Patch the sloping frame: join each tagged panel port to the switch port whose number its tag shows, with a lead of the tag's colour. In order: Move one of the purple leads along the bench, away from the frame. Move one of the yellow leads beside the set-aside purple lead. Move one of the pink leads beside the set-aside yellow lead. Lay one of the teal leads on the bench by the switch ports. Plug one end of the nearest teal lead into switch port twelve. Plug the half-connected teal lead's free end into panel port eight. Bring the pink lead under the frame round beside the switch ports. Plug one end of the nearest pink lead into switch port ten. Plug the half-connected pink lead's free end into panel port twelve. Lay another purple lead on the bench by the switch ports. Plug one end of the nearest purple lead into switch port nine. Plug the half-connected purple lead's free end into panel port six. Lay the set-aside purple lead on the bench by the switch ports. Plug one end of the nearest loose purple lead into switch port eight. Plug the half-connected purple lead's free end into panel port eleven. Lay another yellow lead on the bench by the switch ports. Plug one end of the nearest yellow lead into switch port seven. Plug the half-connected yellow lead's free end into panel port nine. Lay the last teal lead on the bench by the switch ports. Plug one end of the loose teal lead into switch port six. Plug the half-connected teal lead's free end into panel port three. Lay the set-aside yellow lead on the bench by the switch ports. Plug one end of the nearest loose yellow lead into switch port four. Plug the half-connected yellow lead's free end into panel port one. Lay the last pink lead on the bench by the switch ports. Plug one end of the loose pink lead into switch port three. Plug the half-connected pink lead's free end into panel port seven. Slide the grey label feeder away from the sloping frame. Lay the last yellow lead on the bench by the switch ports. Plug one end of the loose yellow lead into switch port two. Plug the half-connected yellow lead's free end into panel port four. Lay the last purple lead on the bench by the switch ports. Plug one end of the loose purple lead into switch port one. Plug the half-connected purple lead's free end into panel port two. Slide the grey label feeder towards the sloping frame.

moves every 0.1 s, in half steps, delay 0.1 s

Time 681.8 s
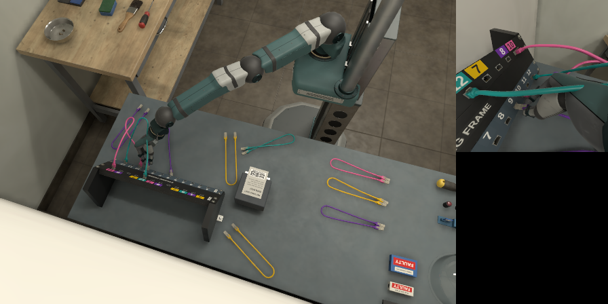C568 R406795359501582443406520527000t513537626i519558627m507545562e511739426

R507502488e502532495
Re500520496
Re499490494
hold
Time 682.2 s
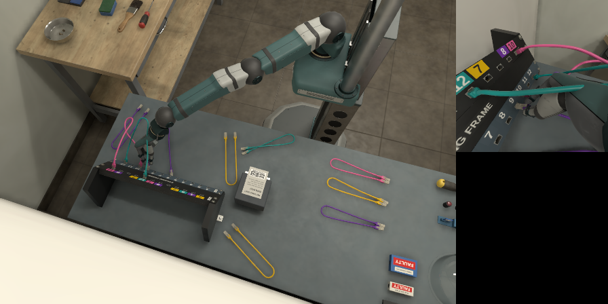C568 R406795359502582443406520526000t514537626i519558627m507545562e511742426

hold
hold
hold
R506500495
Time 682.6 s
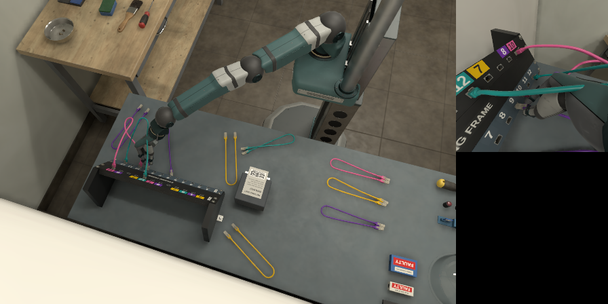C568 R406795359502582443406520526000t514537626i519558627m507545562e511739426

R509496500500500500500
R511494506494504505500
R512492512487508510500
R513492518483510515500
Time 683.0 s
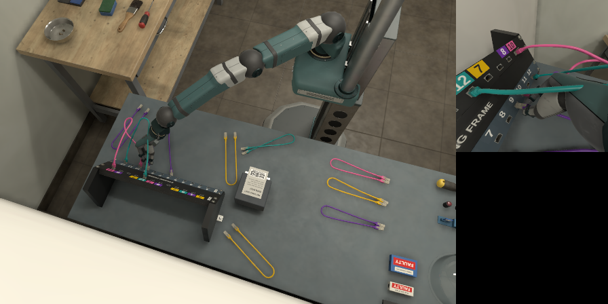C568 R406794359500581441406519527000t515537626i520559627m507545562e511728426

R511496519482510517500t503518494i499481493
R505502511488506512500t504513496i498486495
R500504500494502505500t505511497i498487496
R497504495
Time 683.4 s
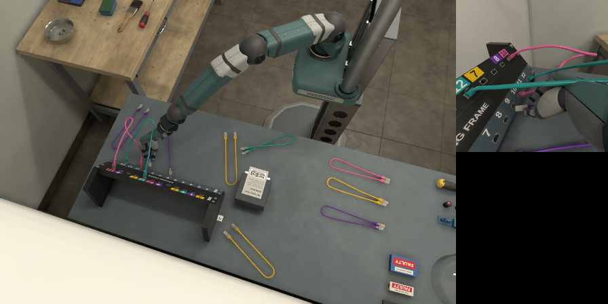C568 R408793362488573433406513531000t511538625i518559627m507545562e513714428

Rm500500501
Rt503512496
R502498499
hold
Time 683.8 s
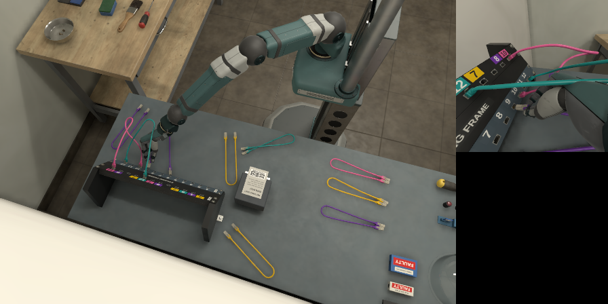C568 R408794362487573432406513531000t513537626i516559627m507545563e512715427

R502500499t501513496
hold
hold
hold
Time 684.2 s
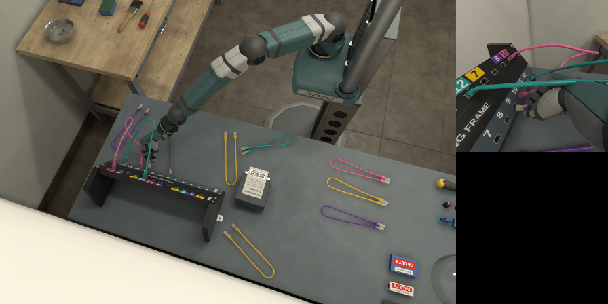C568 R408794361487572432406513531000t511537625i516559627m507545563e512715427

R500500500
hold
hold
R505504511
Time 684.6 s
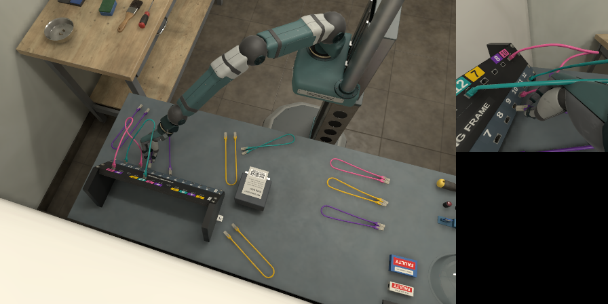C568 R408794361487572432406513531000t510537625i516559627m507545563e512715427

R512508521500502500500
R517512527496504502500
R518514525492506506500
R524522522484508512500
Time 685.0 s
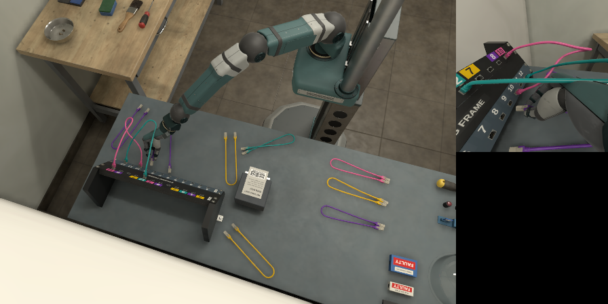C568 R410795365486572432406513533000t510537625i516559627m507545563e513712428

R526526519475510518500
R530534517467512524500
R532536516464512526500t502512497
R528532513466510522500t502514496i502485495
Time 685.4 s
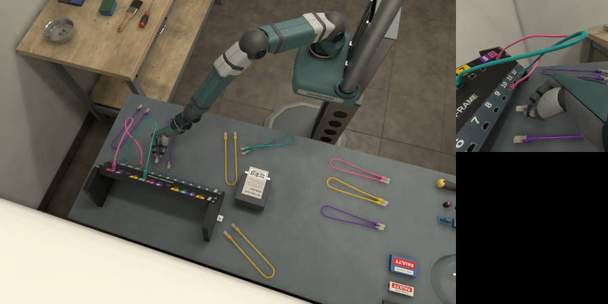C568 R414799368475560424407508537000t510537625i516559627m507545563e513710429

R517518508480504514500t502516495i502483494
Rt503514496i503485495
R500500500498500501500t504513497i502487496
hold
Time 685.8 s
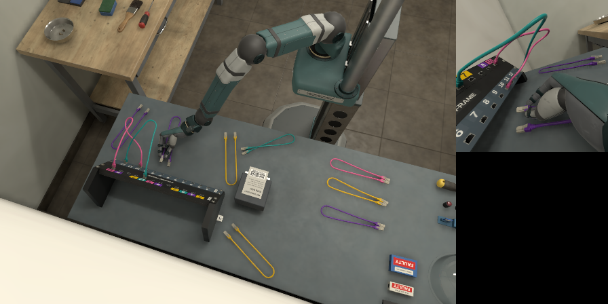C568 R418804370464542416409503541000t508537625i516558627m507545563e512715428

Ri501488496
hold
R500502500
R497508499
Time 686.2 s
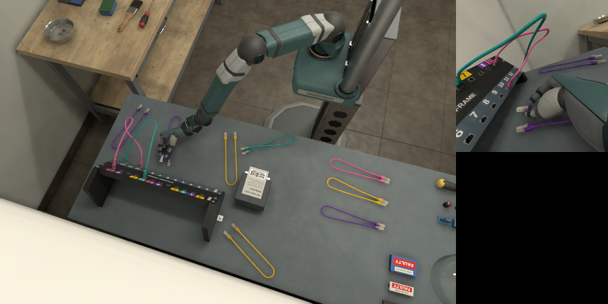C568 R418804370464541416409504541000t508537625i516558627m507545563e512715428

R496514500
R495518498501500502500
R495518498
R495518498501500502500
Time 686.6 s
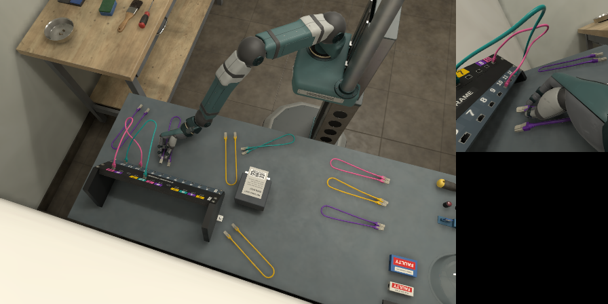C568 R417806370464541416409503541000t508537625i516558627m507545563e511718428

R496514500
R498510501i502487496
Rt502515495i502485495
R500506500500500500500t501516494i502483494
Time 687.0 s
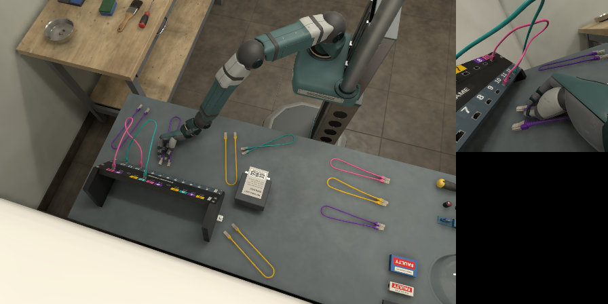C568 R416809369464541416409502540000t511536626i516558627m507545563e511721428

Rt501518494i503482494
R500500500t501519494i504480493
Rt500519494m500500499
Ri502481493
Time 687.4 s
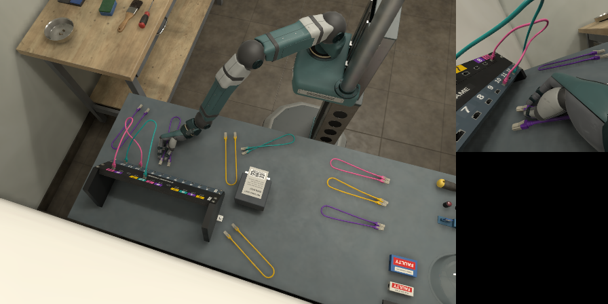C568 R416809369464541416409502540000t511537625i517558627m507545563e511721428

Ri499483494
hold
hold
Rt502512497i502488496
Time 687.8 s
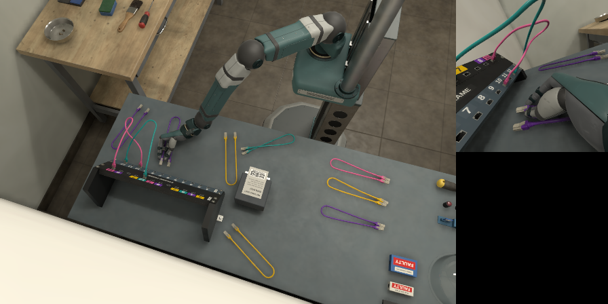C568 R416808369464541416409502540000t509537625i516558627m507545562e511721428

R499508503t501503499i502496499
Rt500499500i501501500
R501508502t499497500i501503500
Rt499494499i501505499m500500501
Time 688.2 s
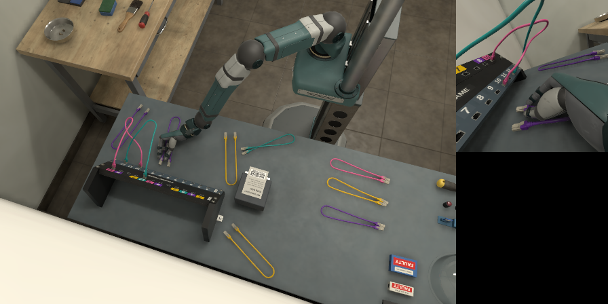C568 R416809370464541416409502541001t511536625i517559627m507545562e511721428

Rt501488499i499510498m500501504
Rt502487498i498509497m500498507
Rt503489499i498504499m500498507
Rt502493499i499499500m500498507
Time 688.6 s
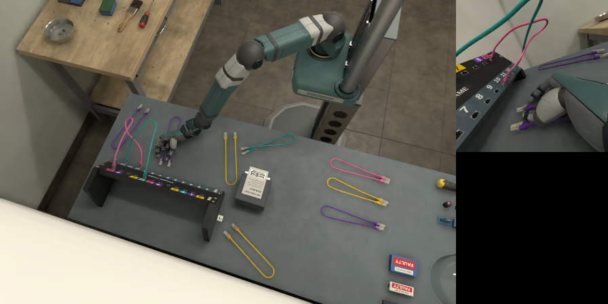C568 R416810370464541416409502541013t513528624i516568625m507545566e511721428

Rt501500500i499497501m500500505
Rt500504501
Rt500505501i500498500m499501503
hold
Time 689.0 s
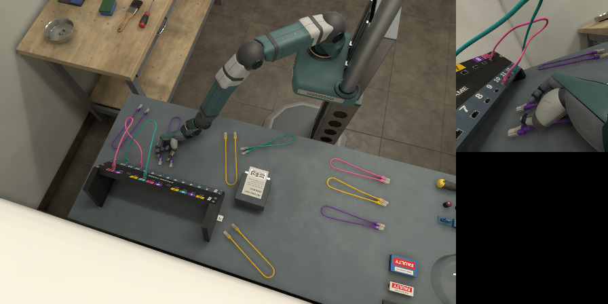C568 R416810370464541416409502540016t515524624i515567626m507543573e511721428

Rm499500502
Rm500500502
hold
R503496501
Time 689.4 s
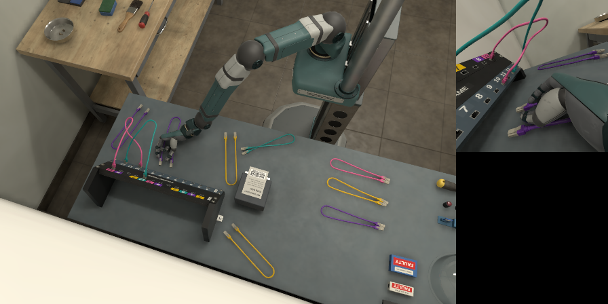C568 R416810370464541416409502540013t515527625i515566626m506544575e511721428

R507488506
R511482510m500500499
R514478511
R512480507
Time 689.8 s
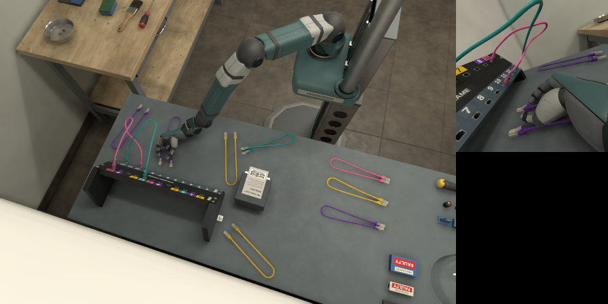C568 R417808370464541416409502541013t515527625i515566626m506544576e511719428

R507488506500500500500m500500499
hold
R500500500
hold
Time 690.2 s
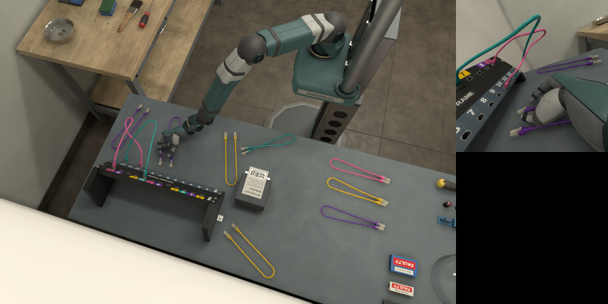C568 R419805372463541416409502541012t515527625i515566626m506544574e512715429

hold
R515496508
R532492516
R546486523
R552484526
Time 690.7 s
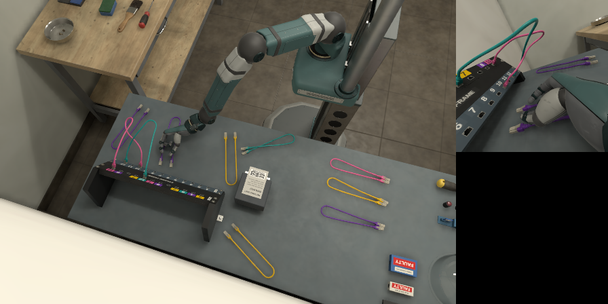C568 R422804374464541416409502541012t515527625i515566626m506544574e512712429

R554480530
R553476533500500500500t500505500i500494500
R551464542500502500500
R546450556500506500500t500505500i500494500
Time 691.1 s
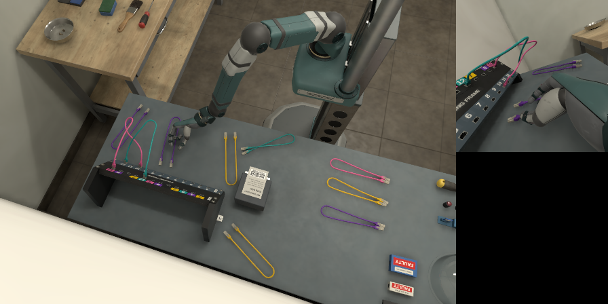C568 R433800380463541417409502541011t515528625i515565626m506544574e515703431

R539432572500508500500t500505500i501494500
R533418584503510501500t500505500i501494500
R524412593514510502500t500505500i501494500
R512420592529504504500t500505500i501494500
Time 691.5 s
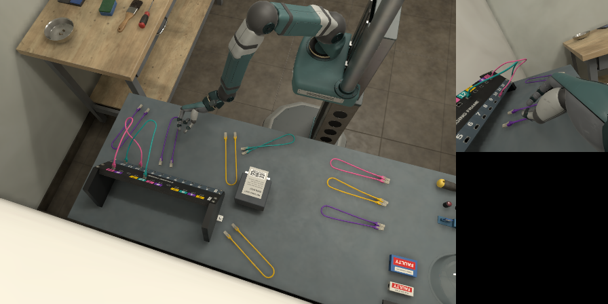C568 R441787395458542419411501546001t515534625i516557626m506543574e520687438

R488456568553492504500t500505500
R461494538575478504500t500505500
R442522514584466505500t500502499i500497499
R440534504583460503500t500507497i501492497m500500499
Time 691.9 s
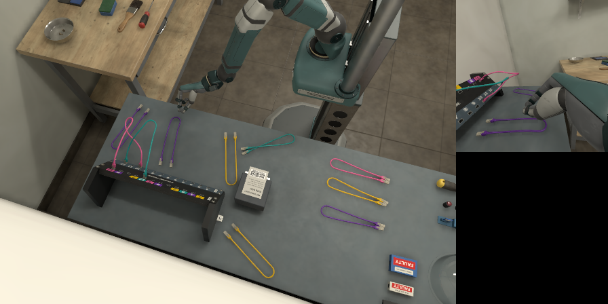C568 R440778409458561432411486543000t515539625i517552626m506543574e527675447

R440538499583456503500m500500497
R442540499580452502500t500505499i500495499
R444542498577450504500m500500497
R444544498574446503500m500500497
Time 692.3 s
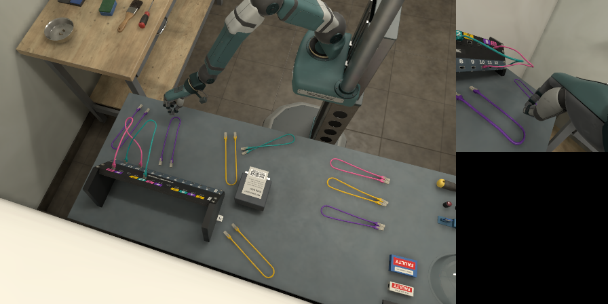C568 R428786411471590468405470501000t515540624i517551625m506544573e522681446

R445542497572444502500m500500497
R448542498567444502500t501504499i501496499
R455538499558450501500
R464536499547458500500
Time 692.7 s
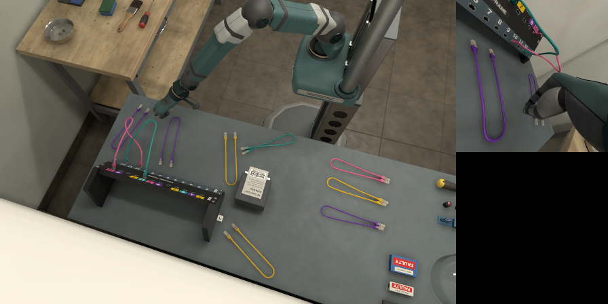C568 R416797411473596513417484446000t515540625i517551626m506544569e515692444

R478536499529472500500
R490540498513486500500t500504498
R497538499505494502500
R500530500t500503498
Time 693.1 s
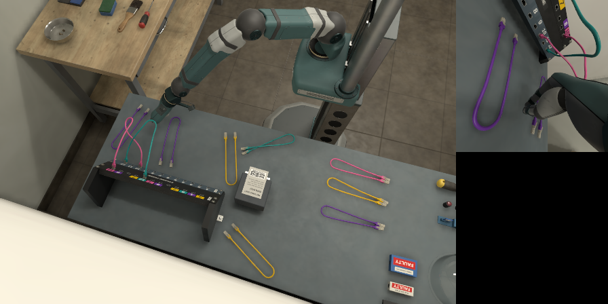C568 R410803412469591528431499428000t515540625i517551626m506544568e511702442

R500518500
hold
hold
hold
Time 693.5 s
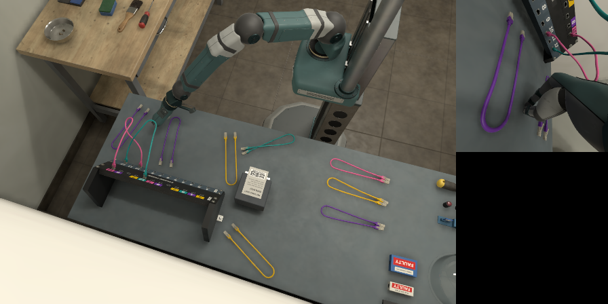C568 R410809412468590529432499427000t515539624i517551625m506544568e510705442

R512500497i500498499
R523500493500498500500
R532498492
R533498491499498498500
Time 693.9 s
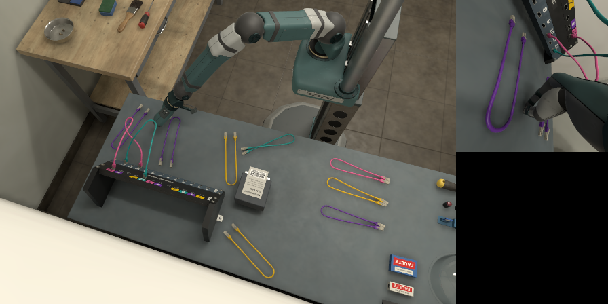C568 R412809411468590528432499426000t515539624i517549625m506544568e510703441

R533500491t500504499
R533500491i501500500
R536500492498498501500
R536498492t501508498i501496499
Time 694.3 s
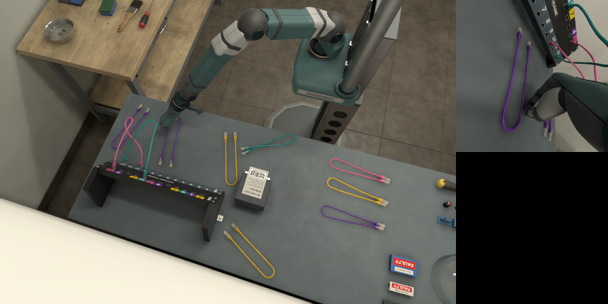C568 R419809409468591527433499425000t515538624i517549625m506544568e513699440

R533498491499498498500t502514496i502490496m500500499
R532500489499498498500t502518494i502486494m500501498
R533500491m500500497
R534500493499498498500i501485493m500500497
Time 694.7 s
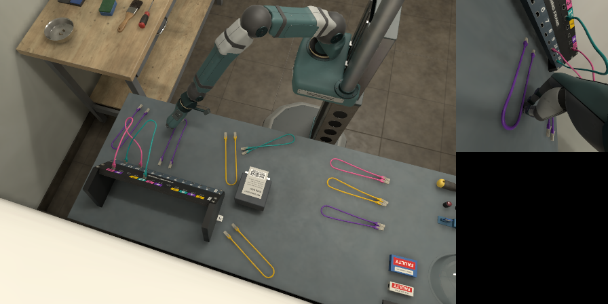C568 R426809407468591526435498424000t515540624i519549625m506544568e515695439

R533498491m500500497
R533496491499498498500
R523476493t504517494m500501498
R512456497
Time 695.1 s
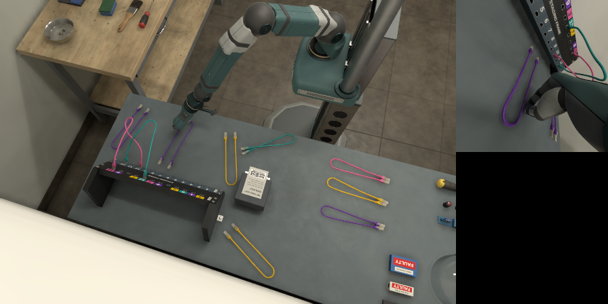C568 R433808406468591525436498424000t513540624i517549625m506544564e518691438

R504452500500500500500
R500460500i503484493
R500478500
Rt503512496i502489496m500501499
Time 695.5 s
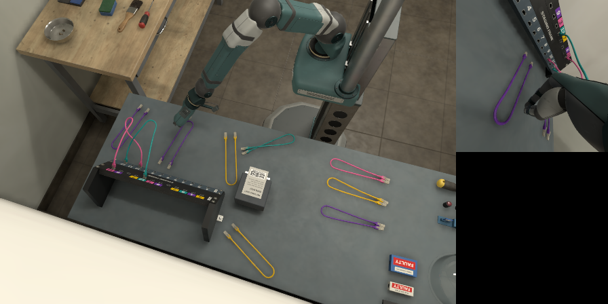C568 R435800405468592525436498423000t513541624i517549625m506545563e522685439

Rt502503499i501497499m500501498
Rt502502499i501498499m500500501
Rt502501499i501500500m500499503
Rt501502499i500502500m500498506
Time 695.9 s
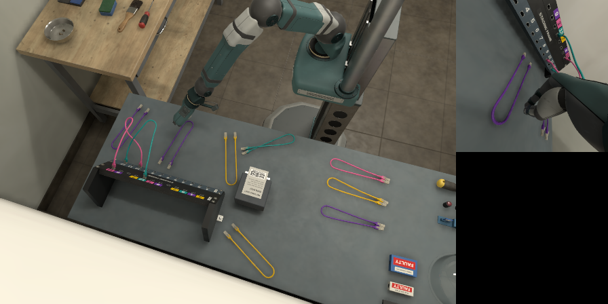C568 R435799405468592525436498423000t514539624i518550625m506546562e522684439

Ri500501500m500499507
Rt501504499
Rm500500503
hold
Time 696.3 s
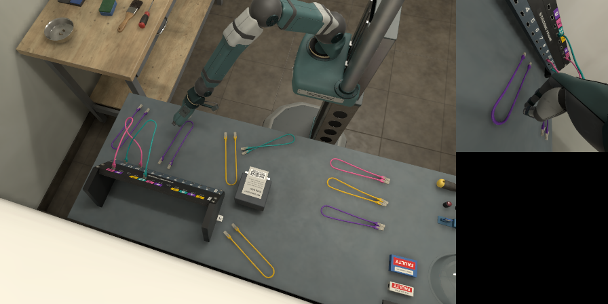C568 R435799405468592525436498423000t514538624i518549625m506544568e522684440

hold
hold
Rt501503499
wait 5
Rt501504498
R501494502t501503498i501502500
R502480504t501499499i500507501m500500501
R502460510t500491500i499515502m500500503
R505434515500502500500t500487500i498521502m500500504
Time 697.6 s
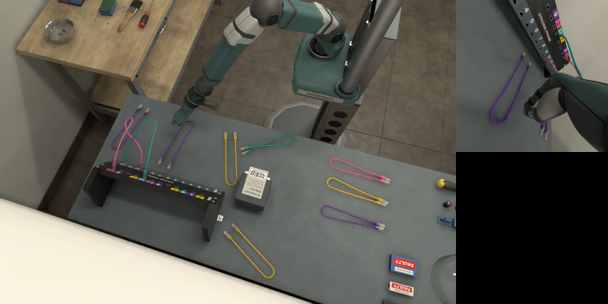C568 R435798406468592525436498423000t514538623i518549625m506544570e523683440

R507416519496506500500i497518501
R508406512482518500500t500494501i498510499
R505420497466532498500i499503498
R501466473448544498500t501501501
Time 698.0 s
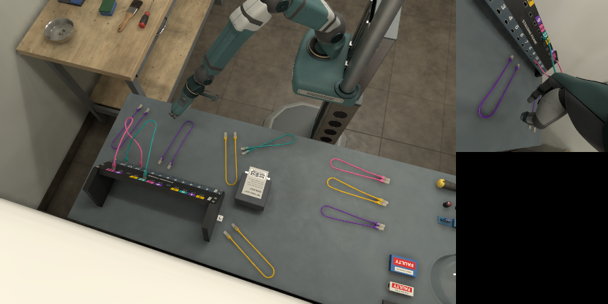C568 R436781408469593522431494428015t514526624i516568627m506544574e530673444

R496516453434550496500i499500499
R494542441425552496500i499500500
R496548440422548495500
R500548443419546492500
